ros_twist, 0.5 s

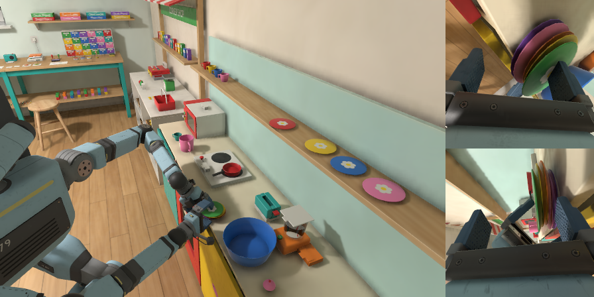R 541 446 57, 25 97 2, 0 2 -100, 94. L 494 498 17, 56 12 -82, 80 18 57, 94. Camera 932 -342 872, -33 80 -50, 92 38 1

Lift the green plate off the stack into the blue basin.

right_twist: {linear: {x: 0.000, y: 0.000, z: 0.000}, angular: {x: 0.00, y: 0.00, z: 0.00}}
right_gripper: {position: 0.094}
left_twist: {linear: {x: -0.044, y: -0.009, z: 0.006}, angular: {x: 0.03, y: -0.13, z: 0.00}}
left_gripper: {position: 0.094}
